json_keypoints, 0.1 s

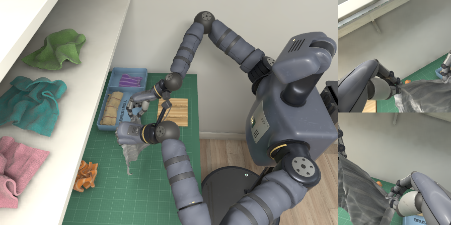R 599 -68 1043, 30 40 -87, 95 -9 28, 0, tips 15 43 123, 23 56 125, 6 55 125, -10 43 56, -22 42 51. L 604 76 1118, 31 -27 -91, -94 8 -34, 0, tips 15 -41 126, 26 -49 125, 6 -50 127, -10 -43 56, -22 -42 51. Base. Camera 427 546 1840, 3 -63 -78, -100 -5 0
{"right": {"points": [564.0, -115.3, 1147.5, 589.9, -66.9, 1040.4, 609.0, -68.7, 1046.1], "thumb": [15.4, 42.6, 122.6], "index": [23.1, 55.6, 124.8], "middle": [5.6, 55.5, 124.5], "ring": [-10.1, 43.3, 55.7], "little": [-21.9, 42.1, 51.0]}, "left": {"points": [567.5, 107.8, 1227.4, 594.9, 76.5, 1114.4, 613.7, 74.8, 1121.2], "thumb": [14.9, -41.0, 125.7], "index": [25.9, -49.1, 125.3], "middle": [6.1, -50.0, 126.8], "ring": [-9.6, -42.8, 55.9], "little": [-21.8, -42.0, 51.1]}, "base": [0.0, 0.0, 0.000]}

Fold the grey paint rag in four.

{"right": {"points": [562.9, -111.7, 1132.2, 588.1, -57.4, 1027.7, 607.2, -59.9, 1033.0], "thumb": [16.6, 50.6, 119.6], "index": [22.4, 51.6, 123.5], "middle": [5.5, 51.0, 122.4], "ring": [-10.2, 43.5, 55.5], "little": [-21.3, 41.3, 51.3]}, "left": {"points": [568.5, 103.9, 1234.2, 595.4, 72.1, 1121.2, 614.0, 69.8, 1128.0], "thumb": [16.3, -59.2, 119.4], "index": [21.8, -40.6, 121.8], "middle": [4.9, -40.2, 121.4], "ring": [-9.7, -43.0, 55.7], "little": [-21.1, -41.2, 51.9]}, "base": [-0.1, 0.0, 0.000]}
